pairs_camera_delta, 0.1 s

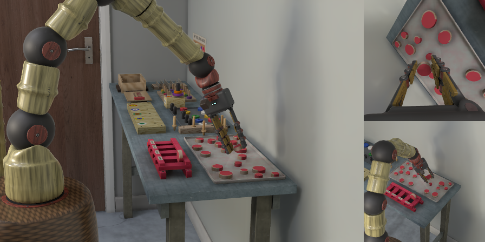R 173 75 1708, 40 91 11, -82 29 50, 39. Base. Camera 600, 1 -96 -27

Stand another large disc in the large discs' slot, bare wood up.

position x=-28 y=-9 z=-6 rotation rx=-10.9 ry=-15.2 rz=-13.0 grip=-9 | base forward=+0 left=+0 turn_left=+0.0
